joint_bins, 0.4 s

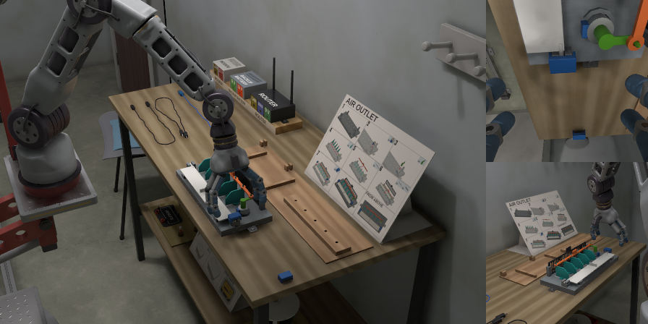R joints 44 28 108 -24 32 -23, 695 -440 92, 3 -32 -95, 100 -2 3, 109, tips 18 -64 147, 18 61 147, -18 61 147, -18 -61 146. Torso joints 323. Base. Camera 175 -1574 980, 37 77 -52, 90 -44 -1

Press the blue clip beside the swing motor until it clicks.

130 128 123 145 137 110 196 128 132 128 128 123 128 128 123 128 128 133 128 128 128 128 128
